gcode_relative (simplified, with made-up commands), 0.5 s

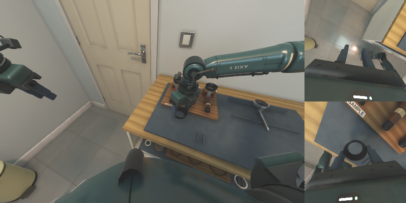R 393 -183 98, 0 0 -100, 34 -94 0, 66. L 428 318 226, 29 -9 -95, -30 -95 0, 39. Base. Camera 110 -12 456, 71 -10 -70, -14 -99 0

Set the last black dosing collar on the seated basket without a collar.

T1 G91 G1 X77.8 Y-69.7 Z18.6 A0.0 B0.0 C0.0 S56.4
